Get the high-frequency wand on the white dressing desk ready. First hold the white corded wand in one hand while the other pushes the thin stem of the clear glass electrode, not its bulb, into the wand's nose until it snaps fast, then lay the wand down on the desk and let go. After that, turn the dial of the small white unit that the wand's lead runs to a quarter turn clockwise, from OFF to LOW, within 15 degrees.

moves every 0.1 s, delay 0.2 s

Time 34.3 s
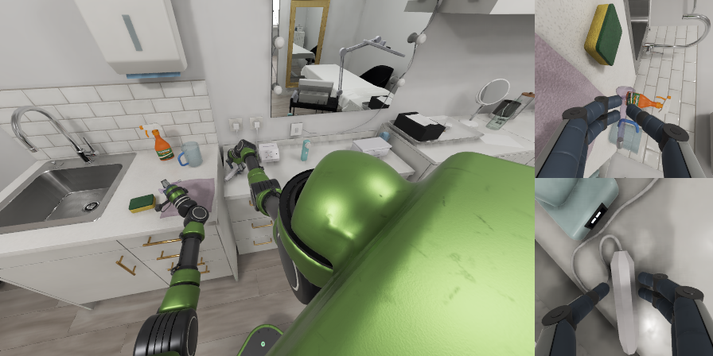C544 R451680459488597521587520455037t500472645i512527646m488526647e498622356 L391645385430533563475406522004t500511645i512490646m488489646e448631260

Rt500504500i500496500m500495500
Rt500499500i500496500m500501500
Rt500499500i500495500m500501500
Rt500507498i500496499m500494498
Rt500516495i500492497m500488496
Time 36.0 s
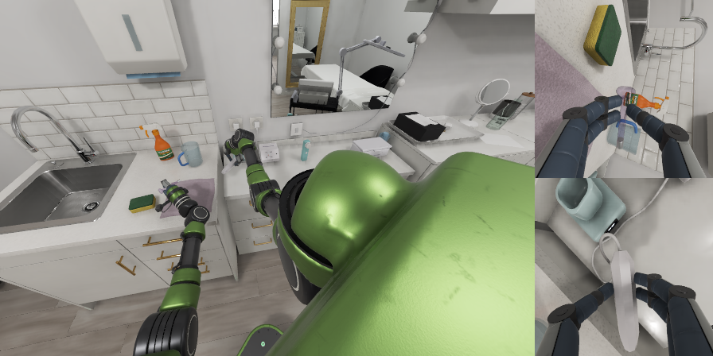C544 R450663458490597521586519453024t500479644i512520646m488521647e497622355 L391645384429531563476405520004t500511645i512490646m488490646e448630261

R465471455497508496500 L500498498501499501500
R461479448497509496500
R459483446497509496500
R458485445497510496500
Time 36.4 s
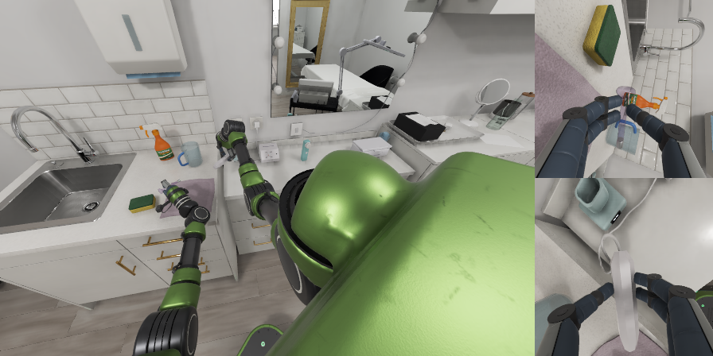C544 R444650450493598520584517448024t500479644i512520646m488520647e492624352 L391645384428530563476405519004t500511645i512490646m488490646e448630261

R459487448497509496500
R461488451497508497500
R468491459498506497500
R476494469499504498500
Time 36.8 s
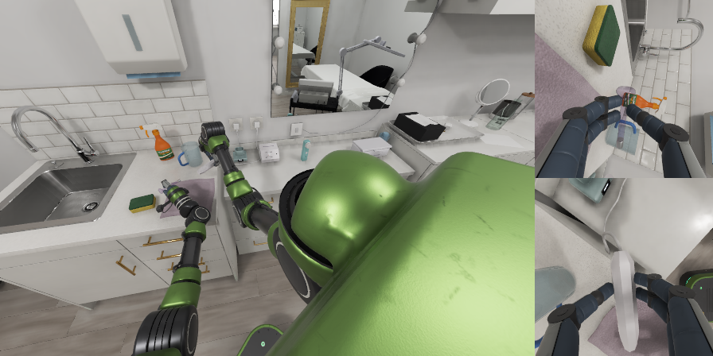C544 R429644431500599517578511438024t500479644i512520646m488520647e484628344 L391645385428529563477404518004t500511645i512490646m488490646e448629262

R485496481499503499500
R492498490
R497498495
hold
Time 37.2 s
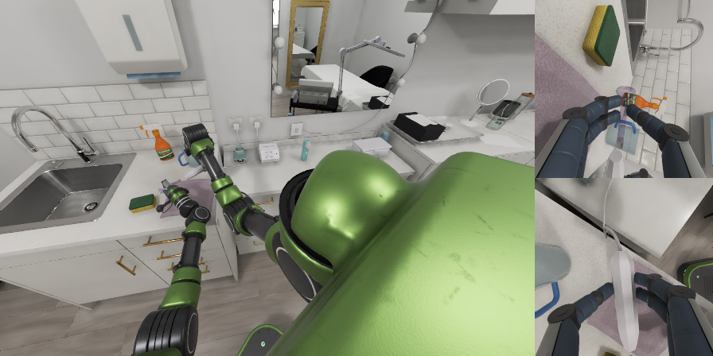C544 R420643421504599515574507434024t500479644i512520646m488520647e478629339 L391645385428529563477404518004t500511645i512490646m488490646e449629262

Rt500516495m500483494
hold
hold
hold
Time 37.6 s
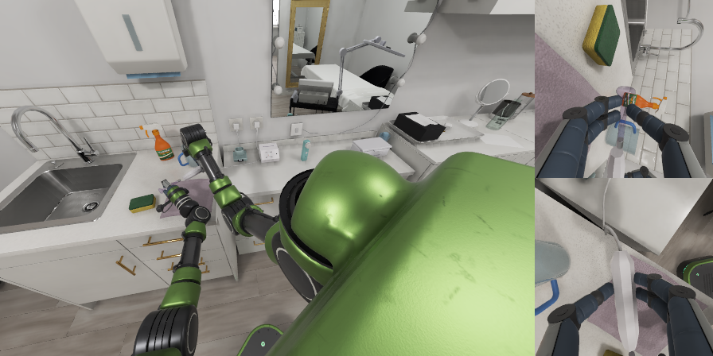C544 R419643420504599515574507433024t500479644i512520646m488520647e477629339 L391645385428529563477404518004t500511645i512490646m488490646e448629262

R500498499499499500500 L501499498
L502500500
R500499499497499499500 L503501502
R500500499496499498500 L504502503
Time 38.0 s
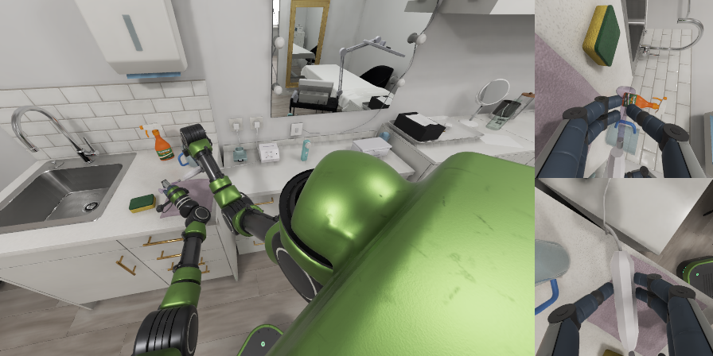C544 R419643420504599514574507433024t500479645i512520646m488520647e477629339 L391645385428530563477404518004t500511645i512490646m488490646e448629262

R500500500495499498500 L504502502
L503502502
R500499499
hold
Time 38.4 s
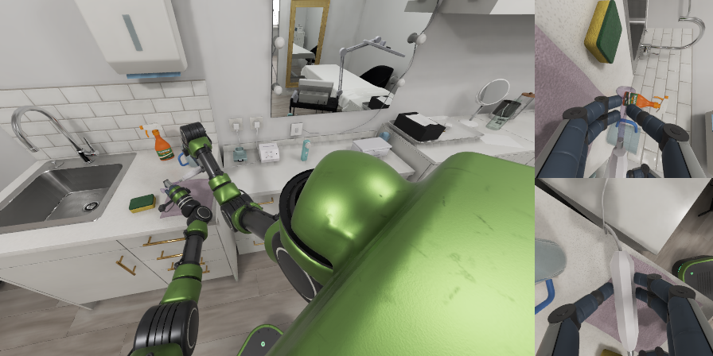C544 R419643420506599510575502434024t500479645i512520646m488520647e476627340 L392646386428529563477404518004t500511645i512490646m488490646e449627264

hold
hold
L502498497
L503498498
L503498499
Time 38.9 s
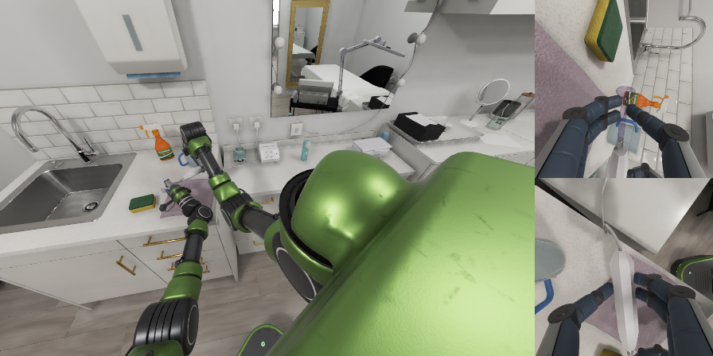C544 R419643420506599509575502434024t500479645i512520646m488520647e476626341 L392646387428529563477404518004t500511645i512490646m488490646e449625265

L503498500
L503498500
L503498500
L503498501
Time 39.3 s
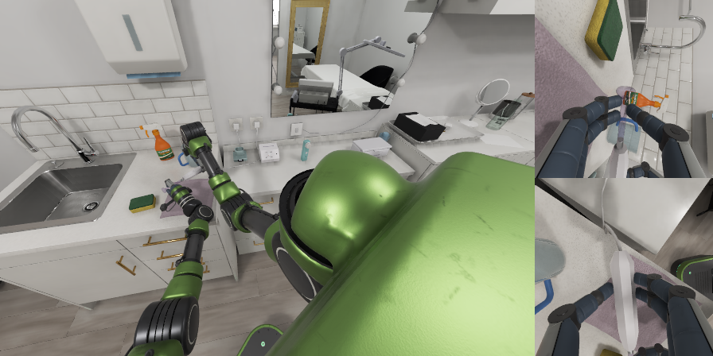C544 R419643420506599509575502434024t500479645i512520646m488520647e476626341 L393646387428529563477404518004t500511645i512490646m488490646e449625265

L504498501
L504498501
L504498500
hold
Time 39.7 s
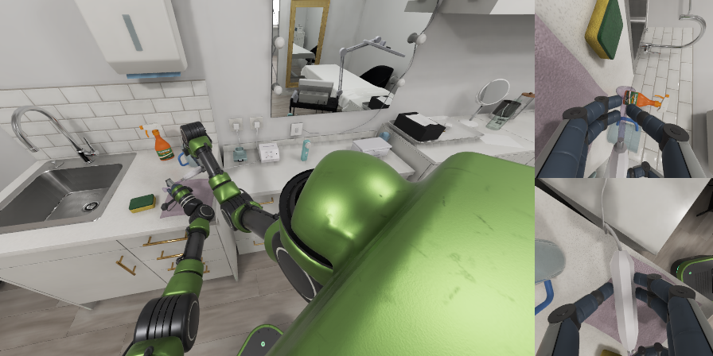C544 R420643420506599509575502434024t500479645i512520646m488520647e476626341 L393646388428529562477404518004t500511645i512490646m488490646e449623266

hold
L503497499
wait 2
L503497499
L502496498
L501496497
L500497496
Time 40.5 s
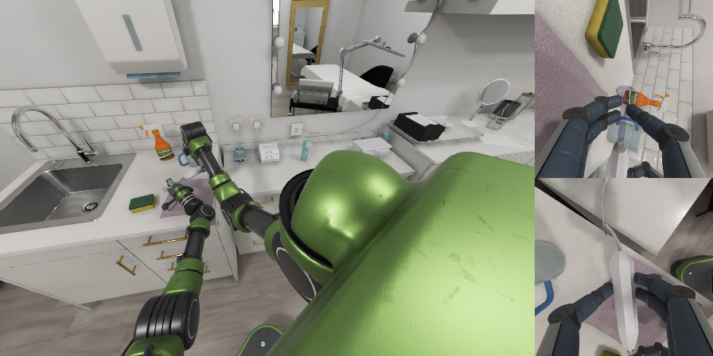C544 R420643420506599509575502434024t500479645i512520646m488520647e476626341 L394646388428529562477404518004t500511645i512490646m488490646e449622267

L499498495
L498498495
L498498495
hold
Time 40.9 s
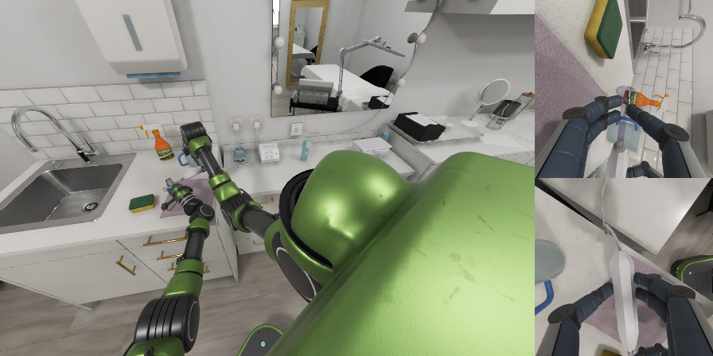C544 R419643420506599509575502434024t500479645i512520646m488520647e476626341 L393646388428530563477404518004t500511645i512490646m488490646e449624266

Rt500516495i500485494m500483493 L499498496
hold
hold
hold
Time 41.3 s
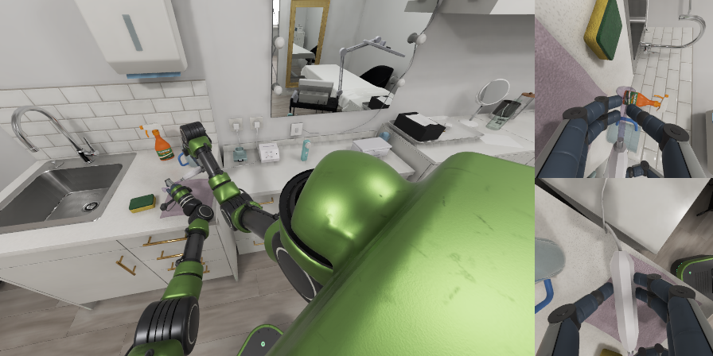C544 R419643420506599509575502434024t500479645i512520646m488520647e476626341 L393646387428529563477404518004t500511645i512490646m488490646e449625265

L500499497t500492497i500508496m500508496
L501499498t500499500i500501500m500501500
Lt500501500i500498500m500498500
L502498498501500500500t500502500i500497500m500497500
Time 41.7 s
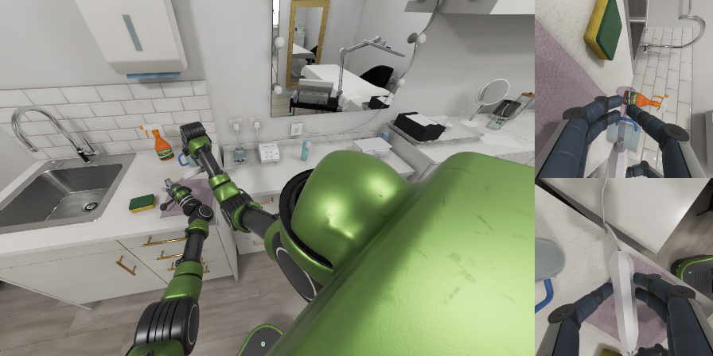C544 R419643420506599509575502434024t500478645i512519646m488520646e476626341 L393646387428529563477404518004t500511645i512490646m488490646e449625265

L504497496502500500500t500503500i500497500m500497500
L506496493504500500500t500508500i500492500m500492500
L509494488506502501500t500515500i500485500m500486500
R501498499 L511493484507504501500i500487500m500487500
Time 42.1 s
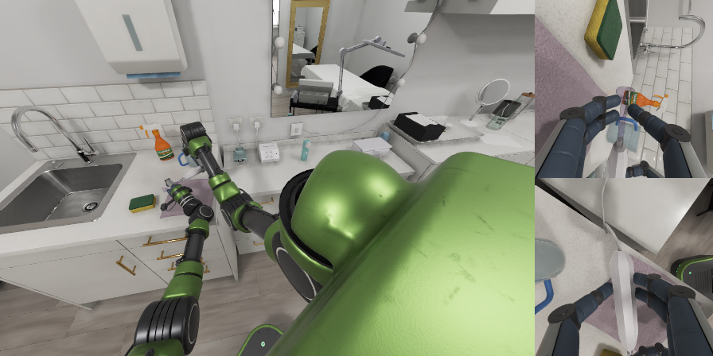C544 R419643420506599509575502434024t500478645i512519646m488519646e476626341 L393646387428529563477404518010t500514645i512487646m488487647e449625265

R505498501 L511491481506509502500
R513499504500501500500 L509490479504514502500
R526501509501502501500 L506490478501518503500
R539504514501502502500 L504489477498520504500
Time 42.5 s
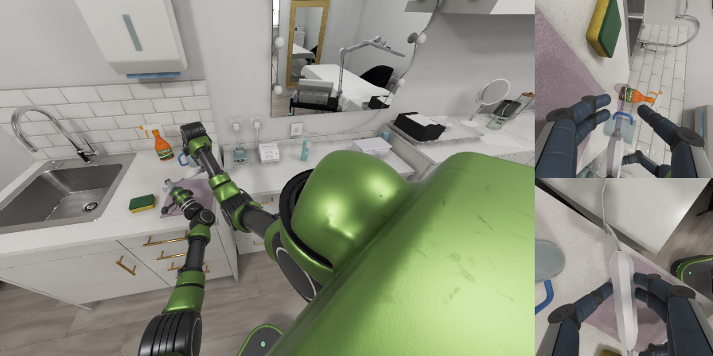C544 R420643420506599509575502434024t500478645i512519646m488519646e476626341 L396644384430524568478403512037t500528645i512473647m488473647e451633258

R551505520502503502500 L502489476494520504500
R559506524502503502500 L500489476491520505500
R563506526502504503500 L498488475488520505500
R564507526502504503500 L495487475485519505500
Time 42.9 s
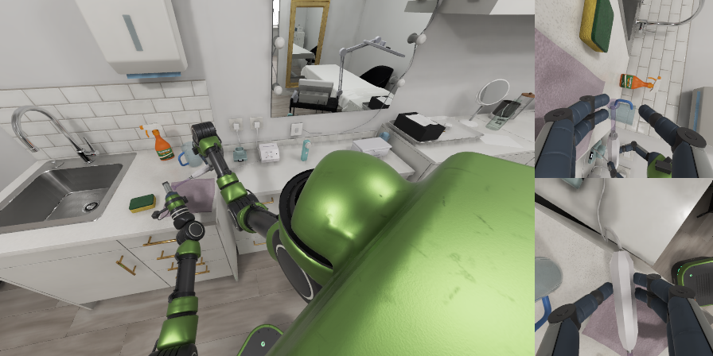C544 R430645425505599510574503432024t500478645i512519646m488519646e482629343 L398641378445523580485403518040t500529645i512472647m488472647e449645244

R564507526502504503500 L493487474482517504500
R564507526503504502500 L491487473480515504500
R565507526503504502500 L490486473479512503500
R565507526503504502500 L489485473478511503500
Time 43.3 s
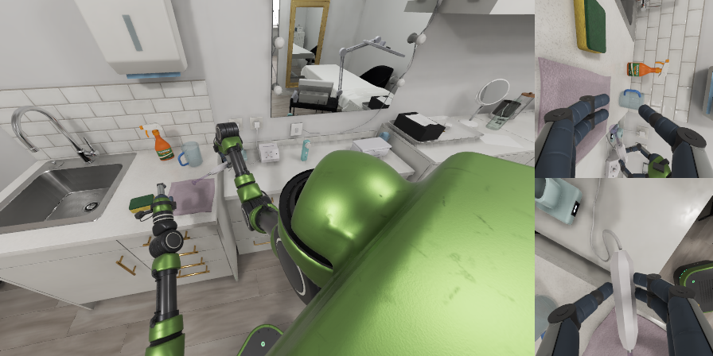C544 R450648434502599512570507429024t500478645i512519646m488519646e493633345 L397637370462534586495406535040t500529645i512472647m488472647e445651235

R563509526502504502500 L486485473477508502500
R559514524502504502500 L483486472476506501500
R549523520502503502500 L480486471476503500500
R539531515502502502500 L478485471477502499500
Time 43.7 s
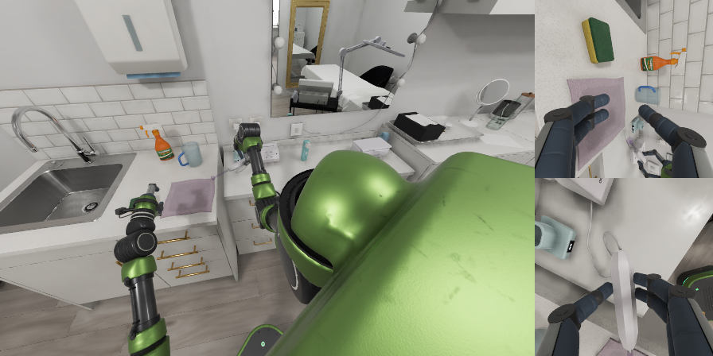C544 R471651444500599515567511426024t500478645i512519646m488519646e503635347 L394633362471553580504418556040t500529645i512472647m488472647e441650233

R527537509 L477486471479500499500
R517540505 L477487473482498498500
R510541502 L481489477486497499500
R506541501 L485491482491497499500
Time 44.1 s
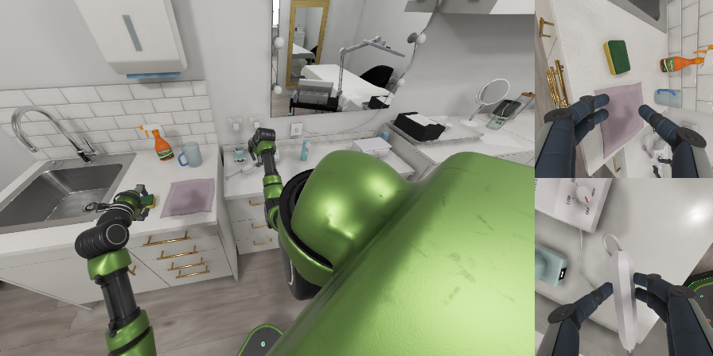C544 R485660450499599516565513425024t500478645i512519646m488519646e510636347 L387630353473572564506435575040t500529645i512472647m488472647e435646238

R505537500501501500500 L492494489495499499500
R504530500
R502521499 L499498497499500500500
R501513498
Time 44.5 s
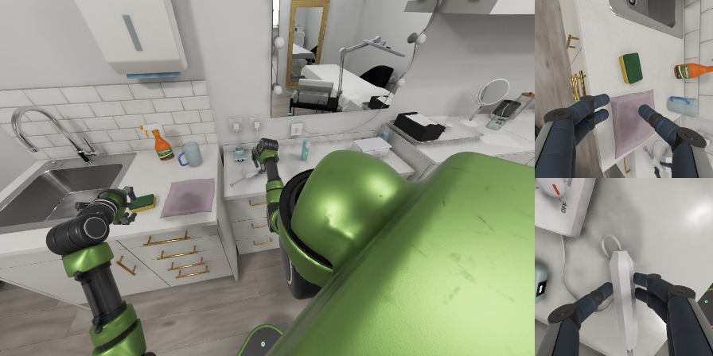C544 R488674451499599517564514425024t500478645i512519646m488519646e512639344 L381627346473580554503445583040t500529645i512472647m488472647e431643241

R500506498
hold
hold
hold
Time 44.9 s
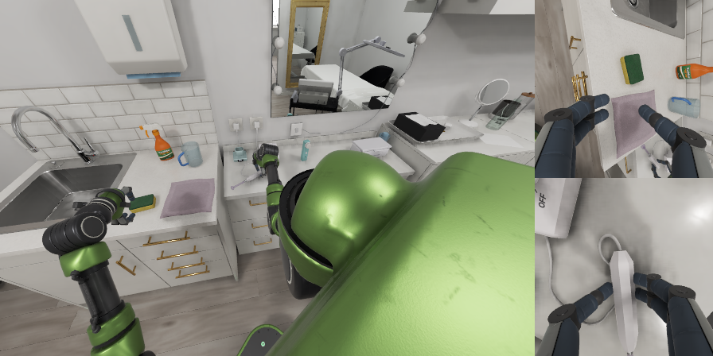C544 R488679451499598518564514424024t500478645i512519646m488519646e512640343 L381627346473580553503445584040t500529645i512472647m488472647e430643241

hold
R499502499
hold
L500500500
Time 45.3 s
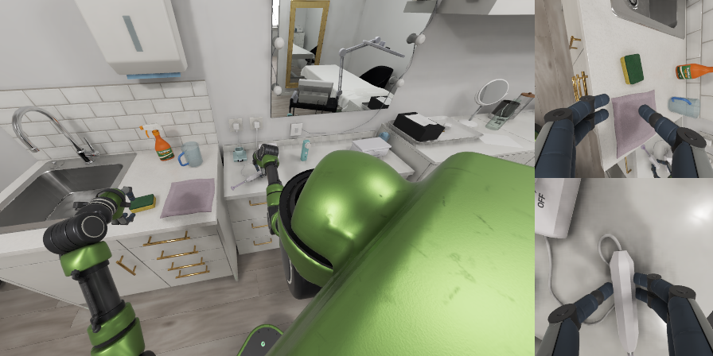C544 R488679452499598518564514424024t500479645i512519646m488520646e512640344 L381627347473580553503445584040t500529645i512472647m488472647e430643242

L499500501
hold
hold
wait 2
R500499499
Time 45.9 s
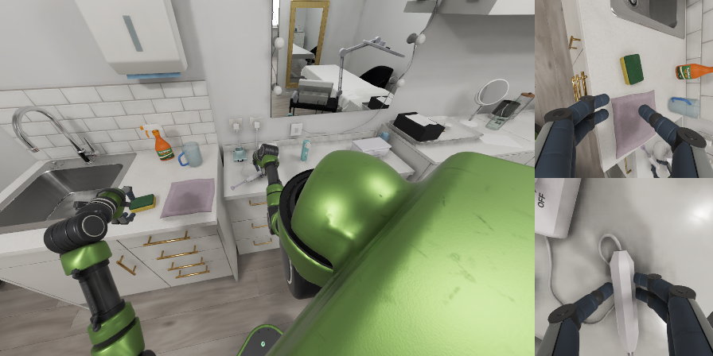C544 R488679452499598518564514424024t500479645i512519646m488520646e512640344 L381627347473580553503445584040t500529645i512472647m488472647e430643242

R501496497500502500500
R503495495500504500500
R505496492500506501500
R507497489500507500500
R508499488500507500500
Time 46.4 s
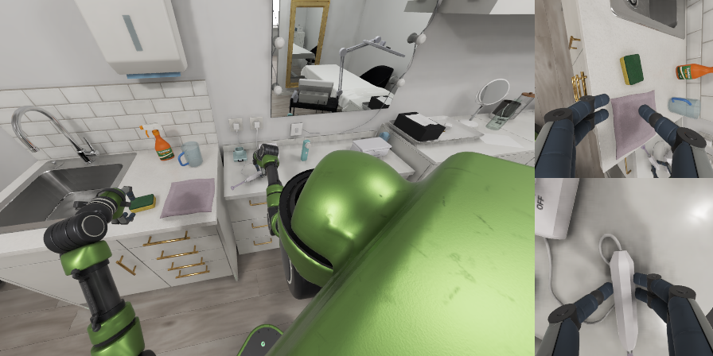C544 R489679450499598518562514423024t500478645i512519646m488520646e513640342 L381627347473580553503445584040t500529645i512472647m488472647e430643241

R506501490
R503503494
R501503497
hold
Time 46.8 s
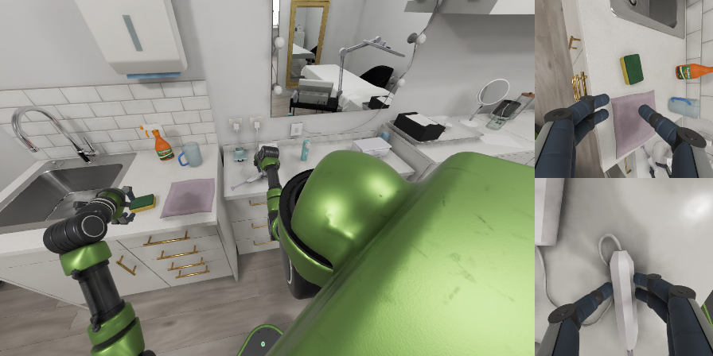C544 R491679448500598518557514419024t500478645i512519646m488520646e513643339 L381627347473580553503445584040t500529645i512472647m488472647e430643241

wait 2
Rt500508498i500493498m500491497
Rt500501500i500499500m500499500
Rt500499500i500501500m500502500
Rt500497500i500503500m500503500
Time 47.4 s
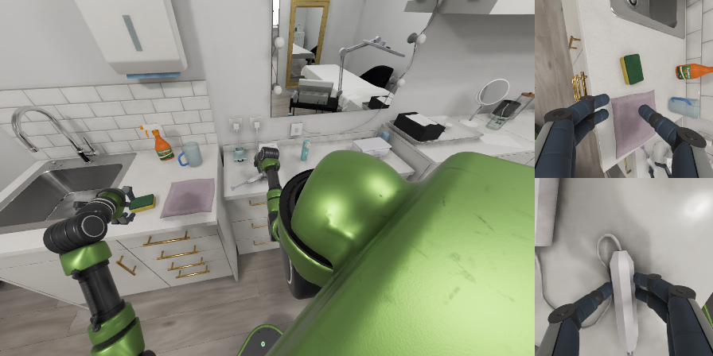C544 R491680447500598518556514419025t500478645i512519646m488520646e513643339 L381627347473580553503445584040t500529645i512472647m488472647e430643241

Rt500496500i500503500m500503500
Rt500492500i500508500m500508500
Rt500494500
Ri500506500
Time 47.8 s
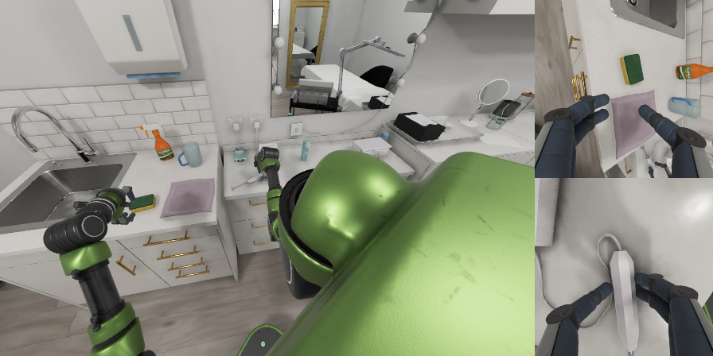C544 R491680447500598517556514419031t500475645i512522646m488523647e513643339 L381627347473580553503445584040t500529645i512472647m488472647e430643241

hold
Rt500499500
hold
hold
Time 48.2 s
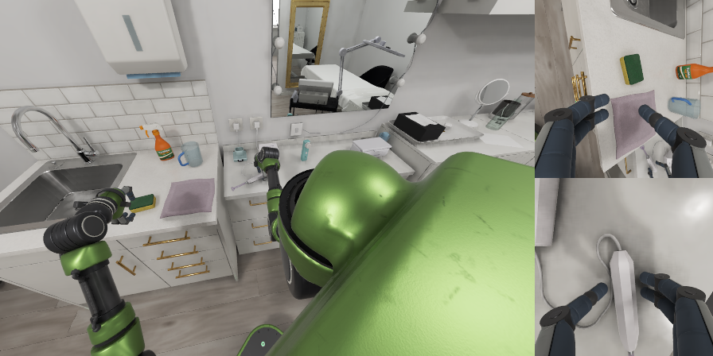C544 R491680447500598517556514419044t500469645i512530646m488530647e513643339 L381627347473580553503445584040t500529645i512472647m488472647e430643241

R500495498
R501489498501498500500
R501480498503495500500
R502471499505490499500
R504469502507485498500
R506473507509481497500
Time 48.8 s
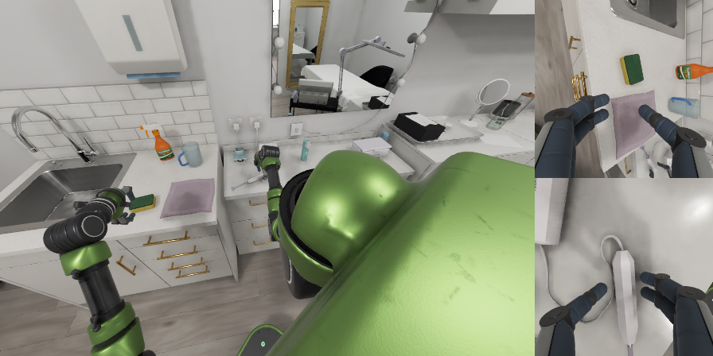C544 R491677447500598519559516421045t500468645i512530646m488530647e513643339 L381627347473580553503445584040t500529645i512472647m488472647e430643241

R507480511510479496500
R508486514511479496500
R509489515511479495500
R509490515511479495500
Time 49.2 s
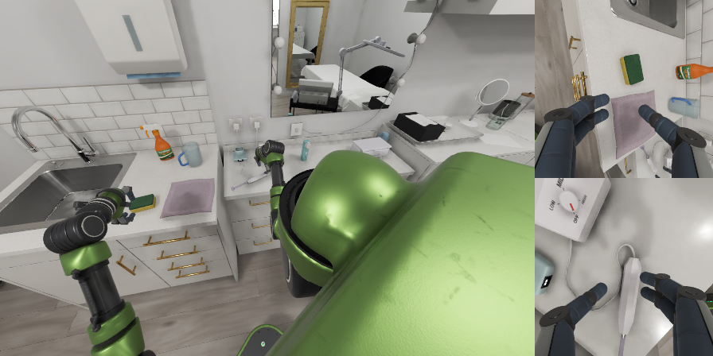C544 R493668450498596528575520437045t500468645i512530646m488530647e515643340 L381627347473580553503445584040t500529645i512472647m488472647e430643241

R509489515512478494500
R509489515512479494500
R508490515512479493500
R509490516512480492500
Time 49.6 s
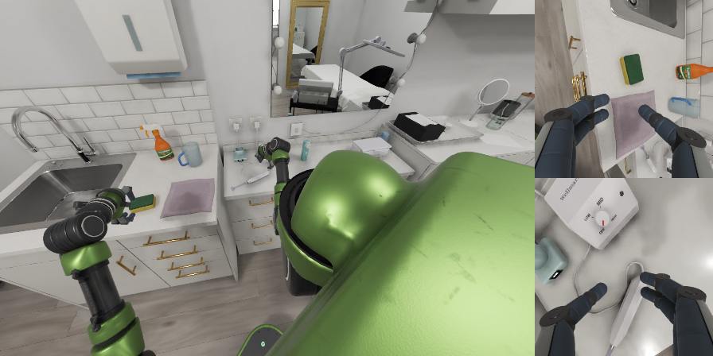C544 R496665456496592540589522459045t500468645i512530646m488530647e518641342 L381627347473580553503445584040t500529645i512472647m488472647e430643241

R509490516512480491500
R509490515512480491500
R509489515513480491500
R509489515513481490500
